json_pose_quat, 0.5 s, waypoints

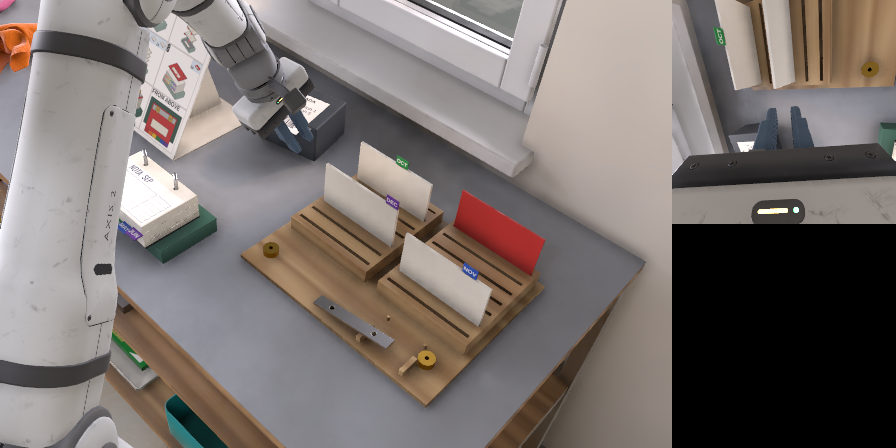R 669 181 168, 39 -22 -89, -89 17 -43, 16. Camera -30 -309 826, 62 36 -70, 56 -83 6
{"arm": {"position": [0.669, 0.181, 0.168], "rotation": [0.087, -0.608, 0.760, -0.213], "gripper": 0.016}}

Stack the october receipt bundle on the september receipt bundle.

{"arm": {"position": [0.774, 0.061, 0.146], "rotation": [0.000, -0.645, 0.765, 0.000]}}
